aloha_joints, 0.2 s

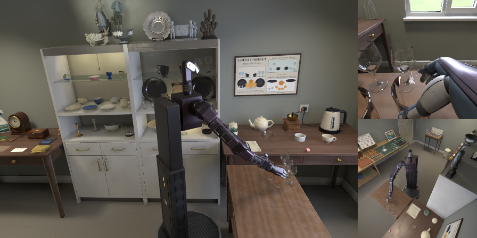R joints 32 34 -60 45 -23 -14 148, 581 -311 790, 50 41 -77, 64 -77 0, 70, tips 13 0 105, 18 88 105, 3 78 106, -10 79 102, -23 88 86. Torso joints 799. Base. Camera -633 -1406 1790, 37 86 -35, 91 -42 -6
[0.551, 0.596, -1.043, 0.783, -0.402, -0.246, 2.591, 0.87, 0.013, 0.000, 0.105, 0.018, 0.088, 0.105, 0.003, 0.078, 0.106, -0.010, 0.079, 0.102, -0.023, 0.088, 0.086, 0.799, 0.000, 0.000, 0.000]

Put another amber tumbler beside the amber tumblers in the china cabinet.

[0.582, 0.683, -1.136, 0.934, -0.252, -0.330, 2.538, 0.68, 0.014, 0.031, 0.104, 0.017, 0.069, 0.108, 0.004, 0.068, 0.105, -0.010, 0.079, 0.102, -0.023, 0.087, 0.086, 0.799, 0.000, 0.000, 0.000]
